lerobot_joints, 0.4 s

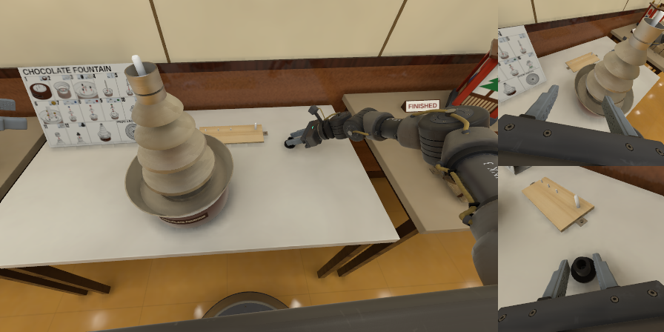R joints 77 33 -118 56 -5 27 -102, 727 -239 36, 42 64 -64, 84 -54 0, 40. L joints 97 87 -71 115 -57 25 -93, 490 408 390, 55 -61 -57, -74 -67 0, 73. Torso joints 669. Base. Camera 125 -7 638, 62 -6 -78, -9 -100 0
{"right_j1.pos": 77.1, "right_j2.pos": 32.5, "right_j3.pos": -117.5, "right_j4.pos": 55.6, "right_j5.pos": -5.4, "right_j6.pos": 27.4, "right_j7.pos": -101.8, "right_grip.pos": 36, "left_j1.pos": 97.4, "left_j2.pos": 87.0, "left_j3.pos": -71.0, "left_j4.pos": 114.8, "left_j5.pos": -57.2, "left_j6.pos": 25.0, "left_j7.pos": -93.4, "left_grip.pos": 67, "t1.pos": 669.0, "forward.pos": 0.0, "left.pos": 0.0, "turn_left.pos": 0.0}

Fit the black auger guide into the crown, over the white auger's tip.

{"right_j1.pos": 77.1, "right_j2.pos": 32.5, "right_j3.pos": -117.5, "right_j4.pos": 55.6, "right_j5.pos": -5.4, "right_j6.pos": 27.5, "right_j7.pos": -101.8, "right_grip.pos": 0, "left_j1.pos": 97.4, "left_j2.pos": 87.1, "left_j3.pos": -71.0, "left_j4.pos": 114.8, "left_j5.pos": -57.2, "left_j6.pos": 25.0, "left_j7.pos": -93.4, "left_grip.pos": 67, "t1.pos": 669.0, "forward.pos": -0.1, "left.pos": 0.0, "turn_left.pos": 0.0}
